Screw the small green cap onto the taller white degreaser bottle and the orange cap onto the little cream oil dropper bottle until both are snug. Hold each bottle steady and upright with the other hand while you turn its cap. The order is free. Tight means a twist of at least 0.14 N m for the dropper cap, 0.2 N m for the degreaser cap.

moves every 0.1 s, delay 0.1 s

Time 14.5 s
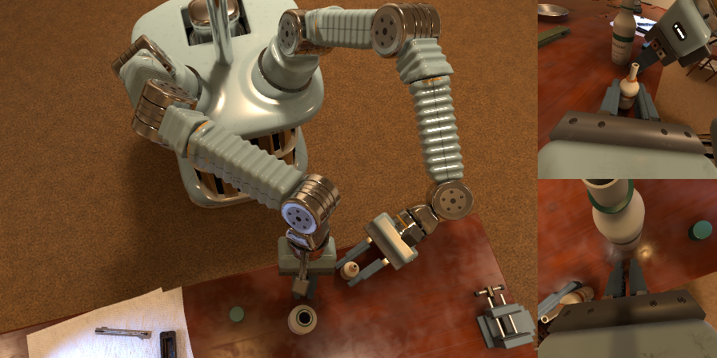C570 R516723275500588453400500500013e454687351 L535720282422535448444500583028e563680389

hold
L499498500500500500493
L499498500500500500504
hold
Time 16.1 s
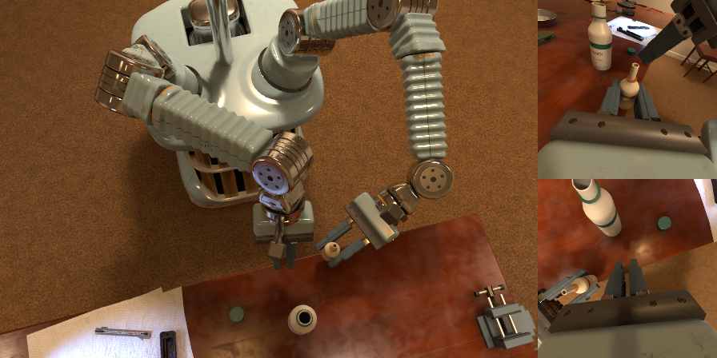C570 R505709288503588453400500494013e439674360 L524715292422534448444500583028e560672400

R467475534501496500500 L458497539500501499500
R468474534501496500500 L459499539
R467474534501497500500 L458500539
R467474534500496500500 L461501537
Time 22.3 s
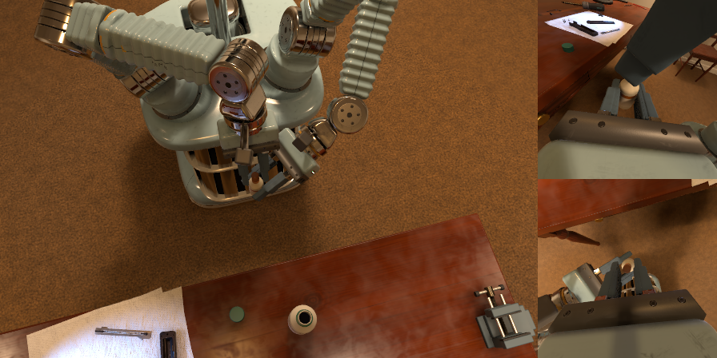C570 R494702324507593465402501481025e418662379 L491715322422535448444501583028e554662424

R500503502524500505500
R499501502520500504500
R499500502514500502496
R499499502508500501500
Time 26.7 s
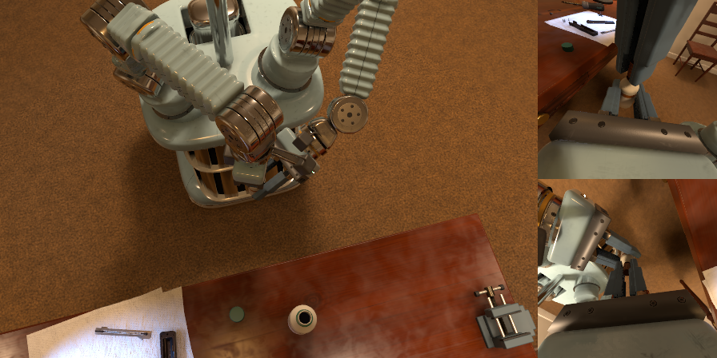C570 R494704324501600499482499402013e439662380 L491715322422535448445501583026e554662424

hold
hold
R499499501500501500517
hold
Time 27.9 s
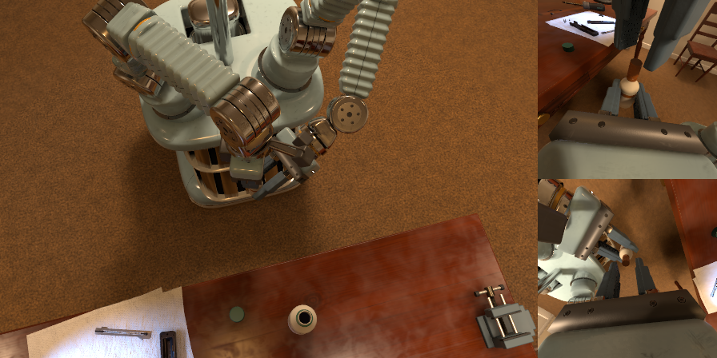C570 R492696324501600498499498400030e439663380 L492715322422535447444501583026e554662424

R472488493496449502500 L516497486
R470490493496445503500 L525496478
R471490493496443504500 L535496470
R472491492496444505500 L541496465
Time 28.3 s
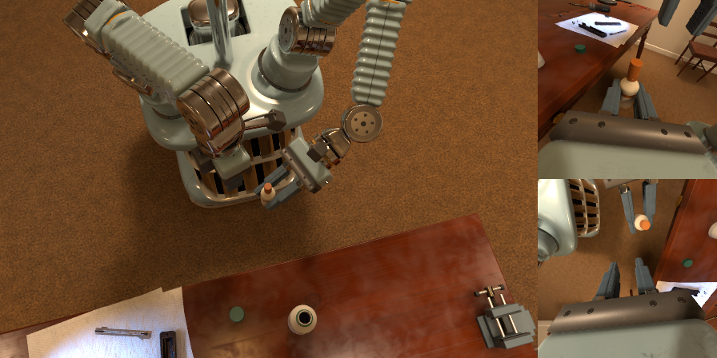C570 R482692321500600493560494420030e432662380 L499714315422535447444501583026e555663421

R475493493496444505503 L543497463
R479494494496444506500 L543497462
R484496494496445507500 L543498463
R488498495495445508500 L543498463500500501500
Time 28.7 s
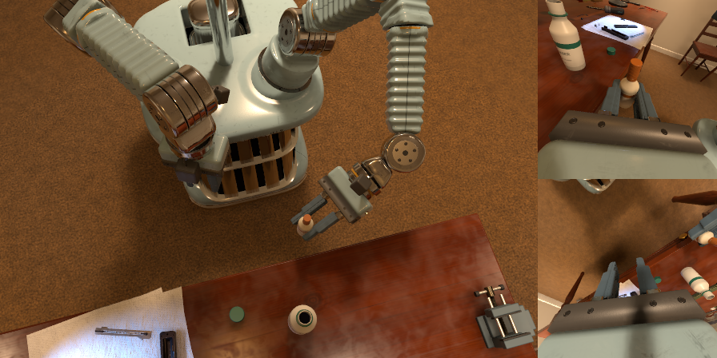C570 R472690317500599487600499495033e423661382 L519714298422535448445501583026e559669405

R491499495496444508505 L543501463
R492499495496444509500 L542504463
R493500495496445510500 L539507466
R493500496495446511500 L532508472
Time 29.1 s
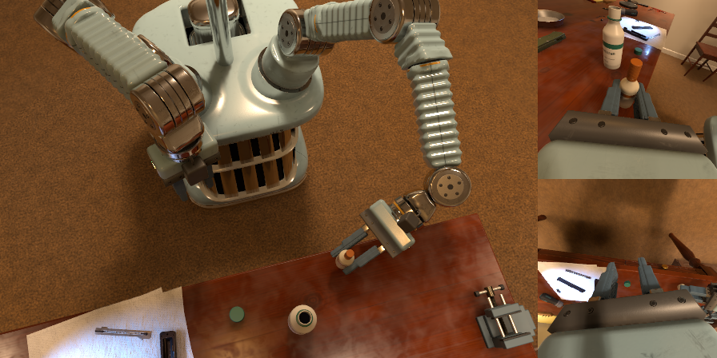C570 R469690315501598482580510559038e420661382 L534715285422535449445500584026e562676394

R493500496495445512505 L522508481
R493500495496445513500 L512508490
R493500496496446513503 L504506497
R493500496496447514500
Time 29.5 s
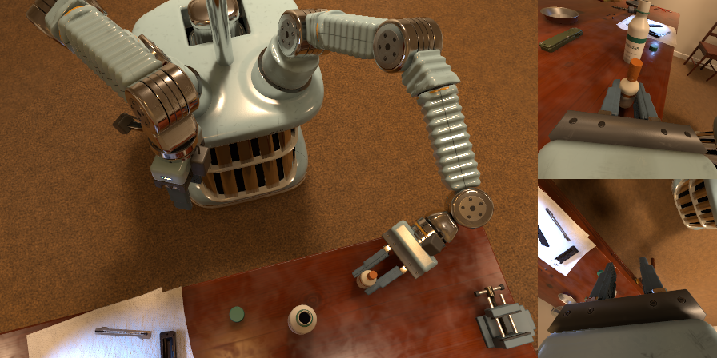C570 R466691313500597477515523596046e417661384 L542719278422534448445500583026e565685385

R493500496496446515500
R493500495496446515500
R493500495496447516505
R493499495496446517500
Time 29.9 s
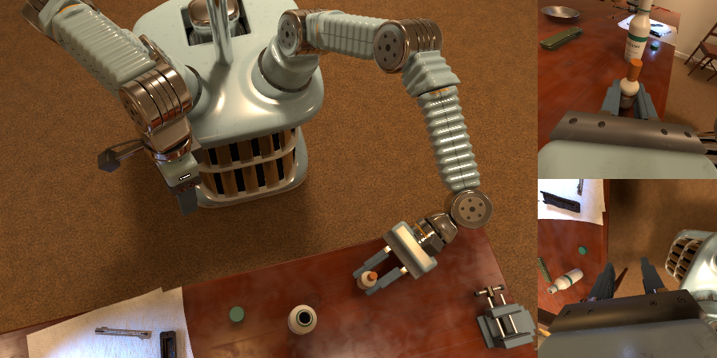C570 R463691311500596471441523577051e414661385 L542720278422534448445500583026e565685384

R494500495496449517500
R493500496496452516500
R494499497497462513503
R496499498498473510500
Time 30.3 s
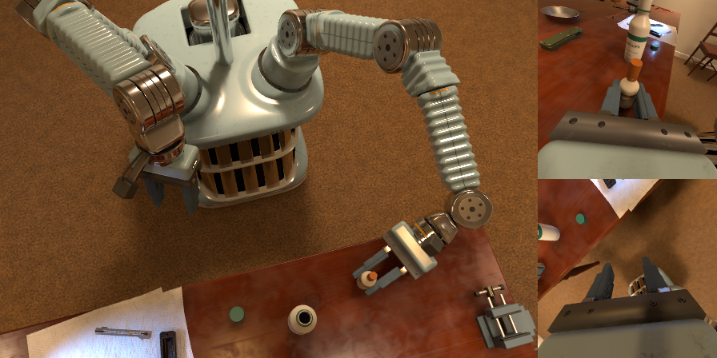C570 R461692309500594466401505513054e411661387 L542720278422534448445500583026e565685384

R498499499499485506500
hold
hold
hold
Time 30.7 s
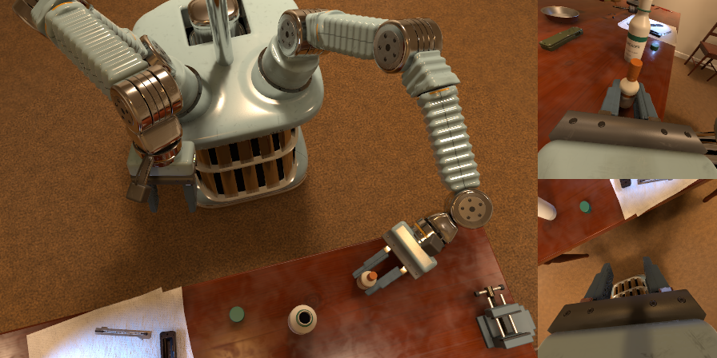C570 R460692308500594465400500500054e411661387 L542720278422534448445500583026e565685384

hold
R503500497 L499498500500500500532
R507503491 L500498501
R513507481 L504497503
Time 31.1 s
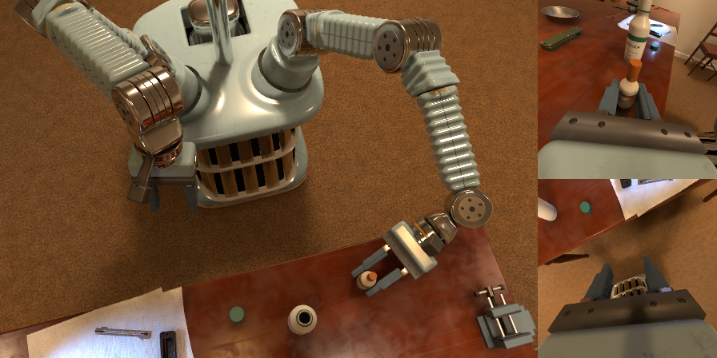C570 R461692307500594465400500500054e411661387 L542720278422534448445500583039e565685384

R518510473499500500500 L510495508
R524513466 L518490514500499500500
R527515461 L524483519500498500500
R528515460 L519471522500495499500
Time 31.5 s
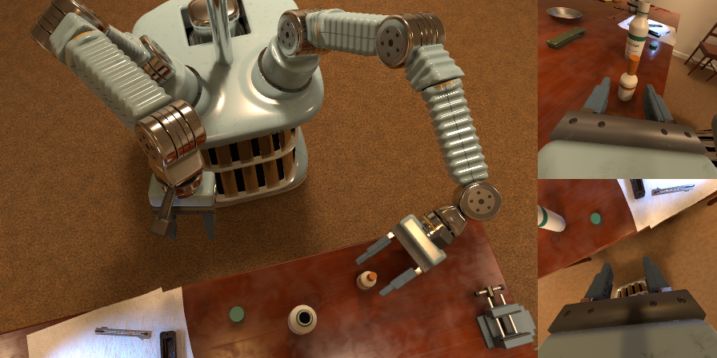C570 R469697295500594465400500500054e418663377 L548717282422534447444500583058e567684387

R528516459 L509460522500492499500
R527516460499499499500 L498453520500489499500
R525517460 L490453516501487500506
R519520466 L479458507501486500500
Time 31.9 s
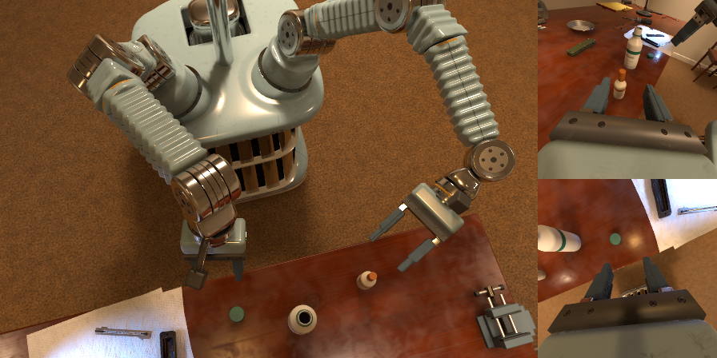C570 R482705277500594465400500500054e436674358 L550700290431535436432500573061e563672403

R513522474 L468466497500485500511
R506519484 L459478487500485500500
R502513491 L456490481500486500507
R499506497499500500500 L456499477499487500500
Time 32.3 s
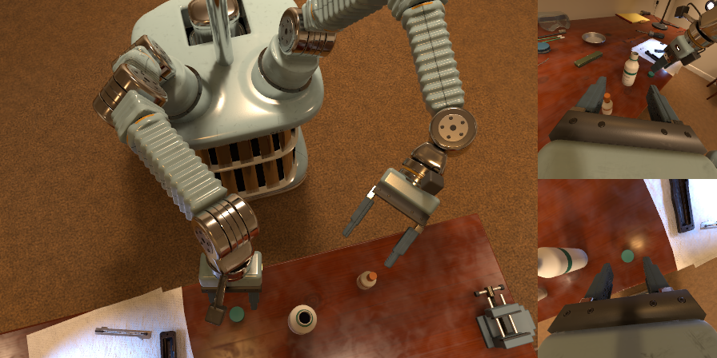C570 R486713269500593464400500500054e441680353 L538691287444535425420500560078e558666410

R499501499 L459506476499489500500
L467516479500491500500
L477526482500494500500
L487532485499496500500
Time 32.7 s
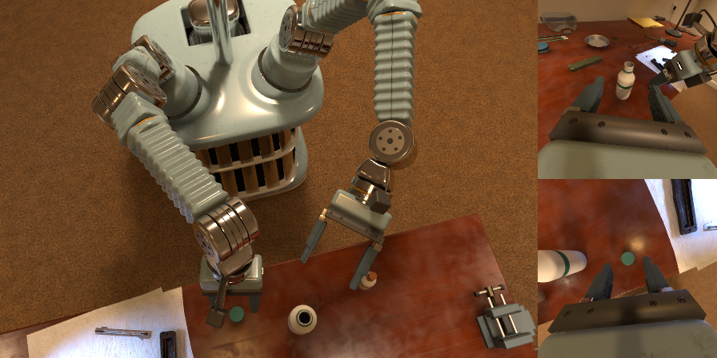C570 R486714268500593464400500500054e440680353 L523695278455535418412500547079e552665407

L493532488499497500500
L496525492500498500500
L497516495
L498507498
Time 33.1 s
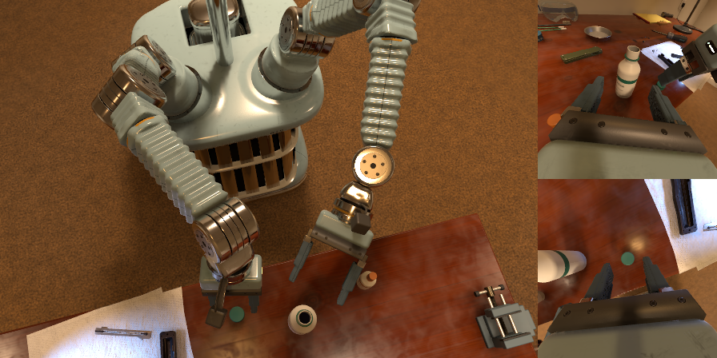C570 R486714268500593464400500500054e440680353 L520708273459535416410500544079e554669400

hold
hold
hold
R500503500 L498500497
R500509498500500500494 L495502492500500500495
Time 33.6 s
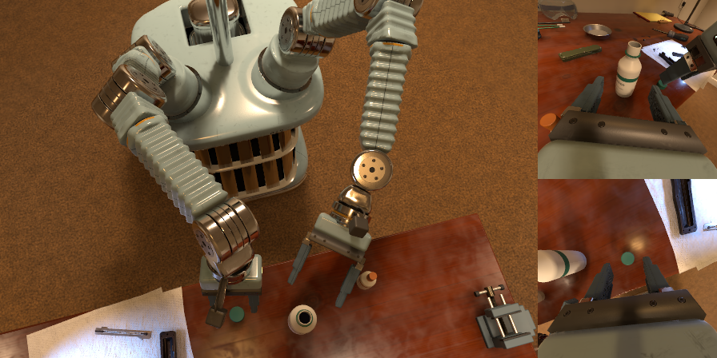C570 R486714268500593464400500500054e440680353 L520708273458534416410500544079e554669400

R499517494 L491505484
R499521492 L489506479499500500495
R499519493 L487508476
R500513495 L488507476
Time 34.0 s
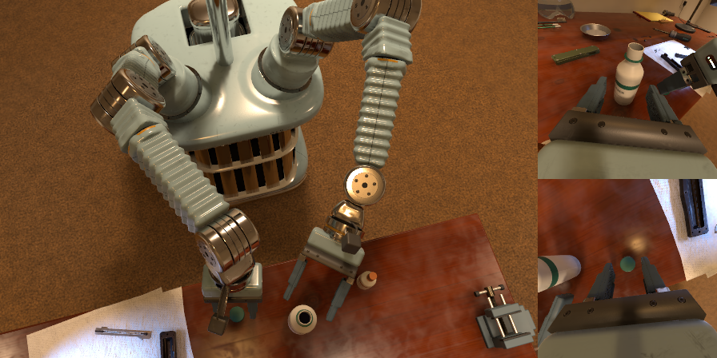C570 R486722266500593464400500500048e440681351 L516711266458534416410500544070e553672394

R500506498 L490505481
L493502488
L497500495
hold
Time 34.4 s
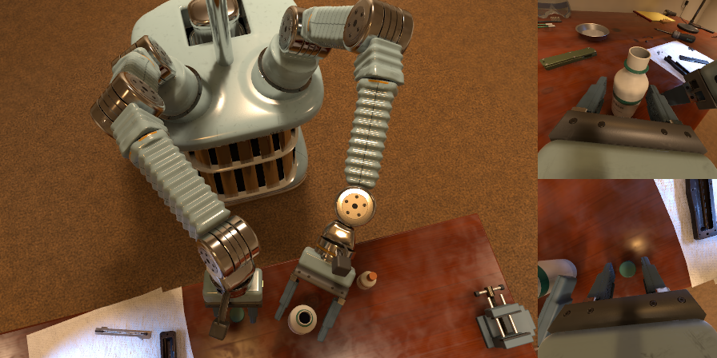C570 R486724265500593464400500500048e439682350 L513714258458534416410500544070e550676386

hold
R500498501500500500493 L500498501500500500493
hold
R500498501500500500493
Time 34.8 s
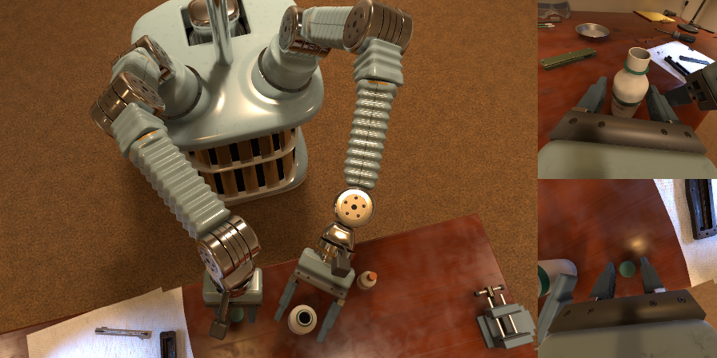C570 R486724265500593464400500500041e439682350 L513714258458534416410500544064e549676385

L500499501500500500496
R500499501500500500493 L500499501500500500493
L499499501500500500493
R499499501500500500493 L499498501500500500493
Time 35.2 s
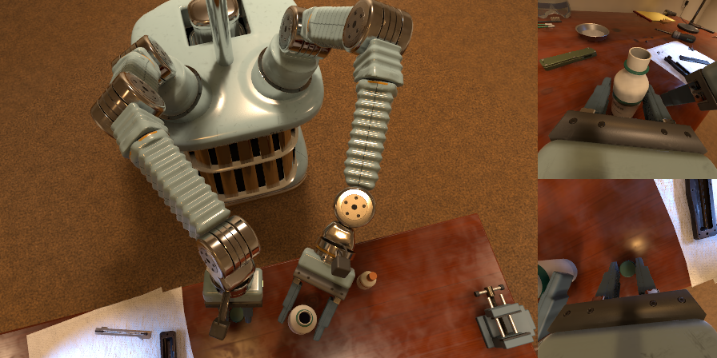C570 R486724265500593464400500500030e439682350 L513714258458534416410500544052e549676385

R499498501 L499498501500500500493
R499498501500500500493 L500498501500500500493
hold
hold
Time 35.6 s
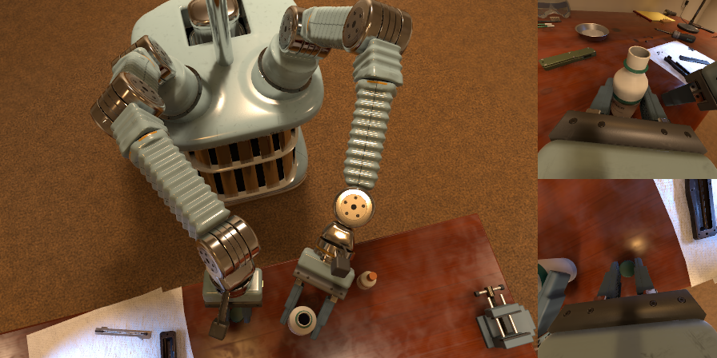C570 R486724265500593464400500500027e439682350 L513714258458534416410500544046e549676385

L500498501500500500493
L500498501500500500504
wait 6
L501498501
hold
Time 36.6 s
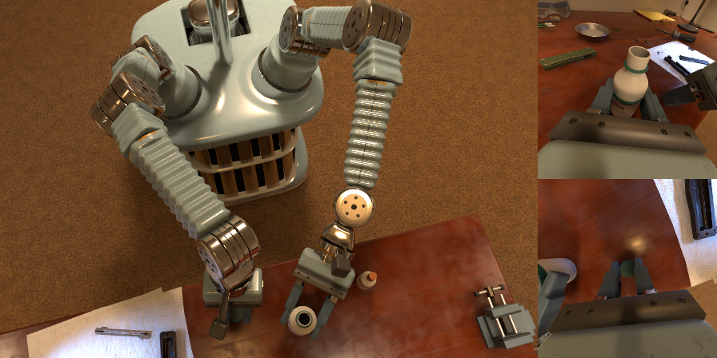C570 R486724265500593464400500500027e439682350 L513714258458534416410500544046e549676385

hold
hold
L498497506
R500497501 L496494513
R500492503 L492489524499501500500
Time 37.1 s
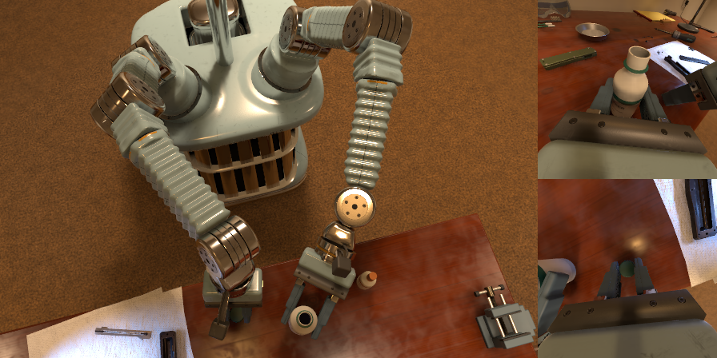C570 R486724265500593464400500500027e439682350 L513714259458534416410500544046e549675386

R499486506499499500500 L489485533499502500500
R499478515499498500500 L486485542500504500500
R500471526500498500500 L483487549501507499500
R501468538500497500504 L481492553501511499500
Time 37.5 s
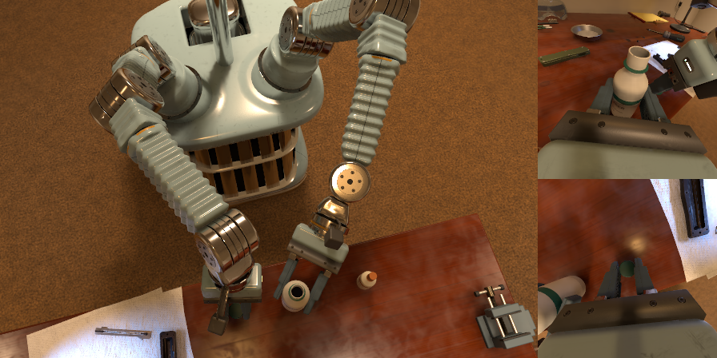C570 R485720267500593464400500498027e438680352 L509709271456534417411500546046e552670396

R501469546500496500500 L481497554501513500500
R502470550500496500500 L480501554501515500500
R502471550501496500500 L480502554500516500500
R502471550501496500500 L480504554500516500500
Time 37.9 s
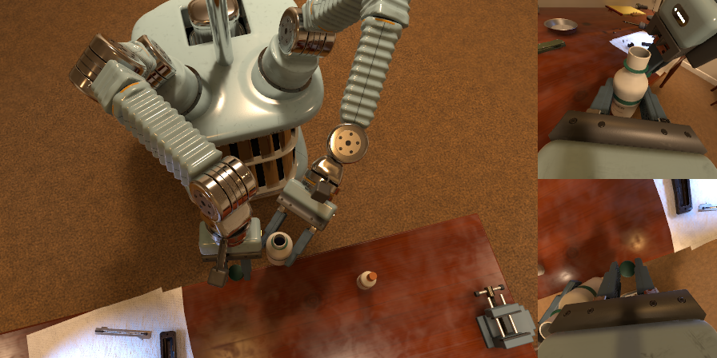C570 R486706286503593463400500493027e430668367 L501708294442535426422500562046e555664414

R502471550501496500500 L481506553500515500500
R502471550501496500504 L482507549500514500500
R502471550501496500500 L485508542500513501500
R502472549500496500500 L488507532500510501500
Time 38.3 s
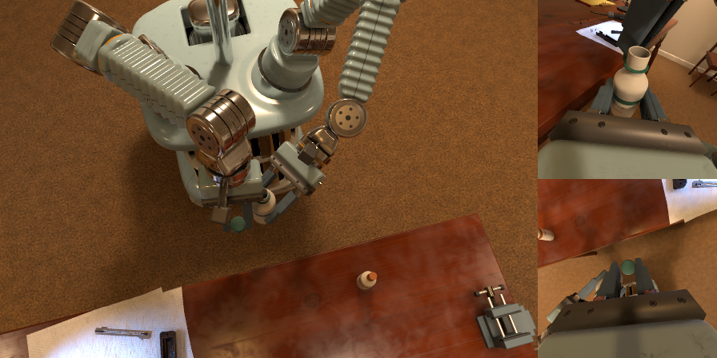C570 R487695307505593464401500487024e424662378 L494711315429534439435501576046e554662424

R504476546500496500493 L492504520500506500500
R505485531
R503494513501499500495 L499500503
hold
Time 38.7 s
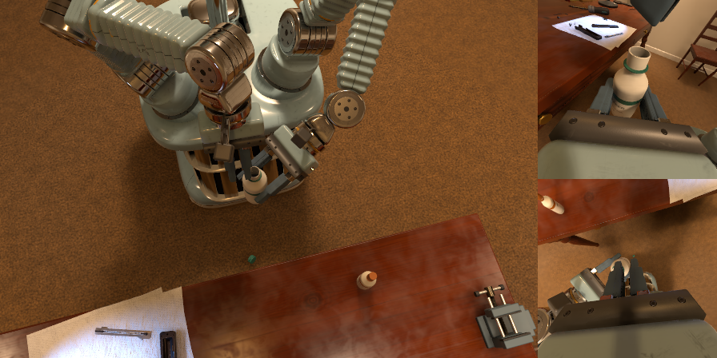C570 R489687321507593463401500483014e422660383 L491712322424534444441501581046e554662426

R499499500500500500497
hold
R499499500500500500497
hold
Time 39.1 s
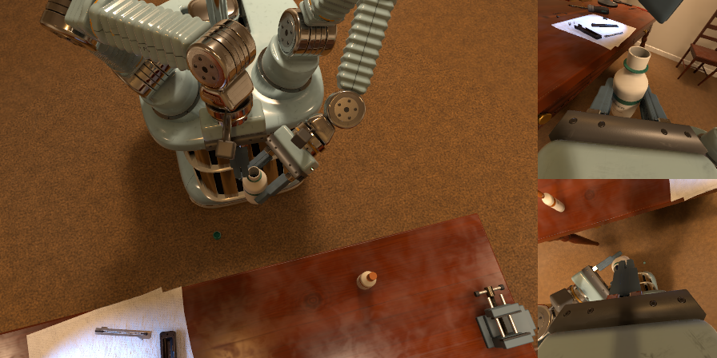C570 R489687322506593464402500483002e422660383 L491713322424534444441500581046e554662426

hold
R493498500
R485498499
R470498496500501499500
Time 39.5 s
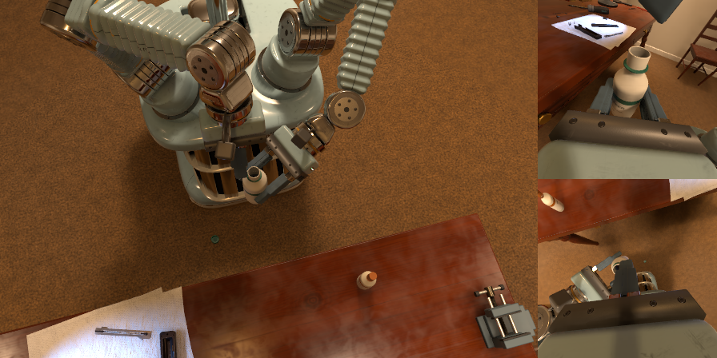C570 R488688321506593464402500483000e421660383 L491713322424534444441500581046e554662426

R457499494
R443501491501502498500
R437506490502503498510
R437519491504505496508
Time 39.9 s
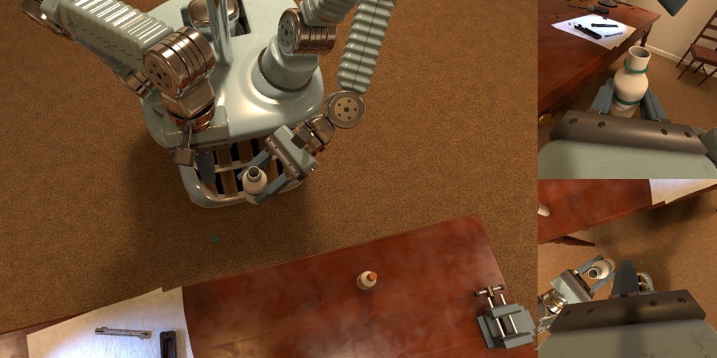C570 R469688318508593465401502485000e408660392 L491713322424534444441500581046e554662426

R445534494505506495513
R461549498506508494500
R475560502507510493514
R486566504508511492500
